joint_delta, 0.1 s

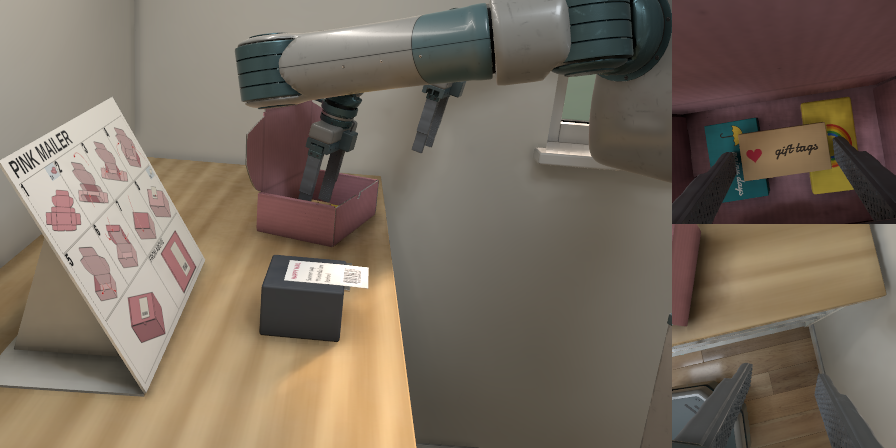R joints 96 26 -105 101 -96 69 -133, 642 -73 132, 17 9 -98, 48 -88 0, 65. L joints 73 41 -87 105 64 -86 94, 624 235 43, 17 10 -98, 49 -87 -1, 100. Torso joints 797. Base. Camera -511 1123 475, 73 -61 -31, -62 -78 8

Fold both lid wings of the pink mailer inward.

L529505519527531463509500 B500500500
